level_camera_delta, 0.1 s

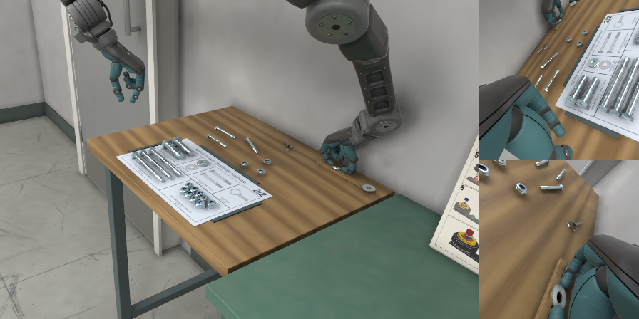R 279 568 1064, 11 99 8, -61 0 79, 14, tips 17 25 106, 18 65 107, 7 43 73, -10 40 64. L -265 439 1163, -9 100 0, -99 -9 -6, 4, tips 15 -33 124, 16 -61 126, 6 -44 74, -10 -40 66. Base. Camera 568, 3 46 89, 100 -5 0

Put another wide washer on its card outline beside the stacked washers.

R500498500500500500486t501504499i501495499m500500497r500500497 L500500500t500500500i500501500m500500500r500499499 B500500500
